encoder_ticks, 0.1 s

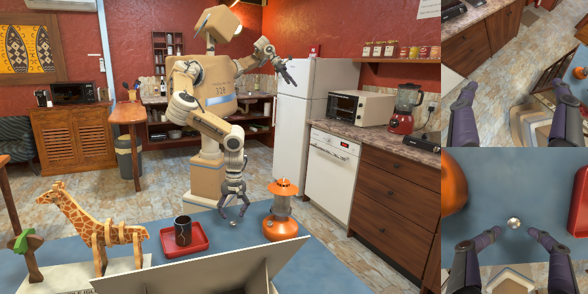R joints 58 59 -87 81 -63 -12 -108, 334 -452 54, -1 0 -100, -80 -60 0, 46, tips 0 -31 146, 0 31 147. L joints 129 77 -80 144 -84 10 -109, 363 329 473, 65 -20 -73, -10 -98 18, 126, tips 0 75 146, 0 -74 147. Torso joints 683. Base. Camera 669 -1259 614, -41 86 -32, 90 43 0
2706,2719,1057,2973,1335,1912,817,46,0,-31,146,0,31,147,3516,2925,1134,3690,1096,2159,808,126,0,75,146,0,-74,147,683,0,0,2048

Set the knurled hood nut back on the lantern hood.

2702,2716,1059,2966,1337,1912,832,46,0,-31,146,0,31,147,3516,2925,1134,3689,1096,2159,808,126,0,75,146,0,-74,147,683,0,0,2048
